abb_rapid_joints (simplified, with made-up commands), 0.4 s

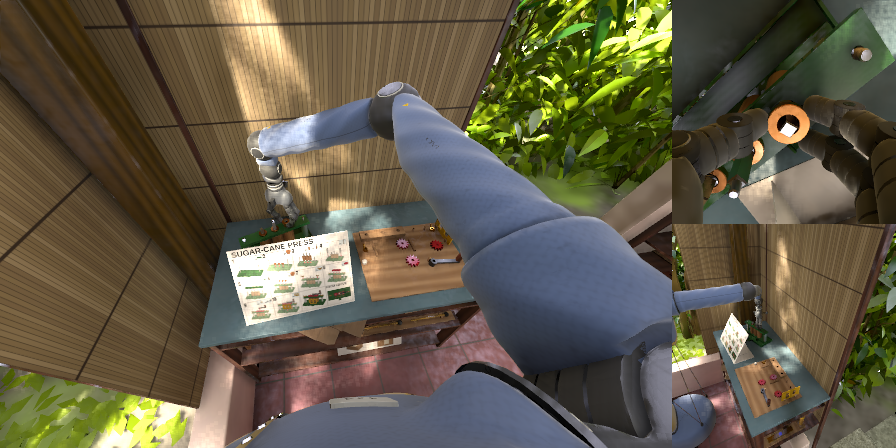R joints 94 7 -114 73 -70 10 -84, 868 46 170, -1 -2 -100, -49 -87 3, 24, tips 0 -23 177, 15 25 178, -15 23 178. Torso joints 873. Base. Head -13 46. Camera 139 -21 869, 68 -15 -72, -22 -98 0
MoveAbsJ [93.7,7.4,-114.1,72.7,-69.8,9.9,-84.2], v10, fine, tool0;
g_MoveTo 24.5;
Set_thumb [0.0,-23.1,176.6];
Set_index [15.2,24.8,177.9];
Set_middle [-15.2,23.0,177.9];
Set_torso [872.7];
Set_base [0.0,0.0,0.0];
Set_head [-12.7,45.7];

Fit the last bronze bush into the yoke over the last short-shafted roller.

MoveAbsJ [92.9,7.2,-114.4,72.1,-69.2,9.5,-84.4], v30, fine, tool0;
g_MoveTo 9.5;
Set_thumb [0.0,-11.6,172.4];
Set_index [15.2,15.1,175.1];
Set_middle [-15.2,12.6,174.4];
Set_base [0.0,0.1,0.0];
Set_head [-12.6,45.7];
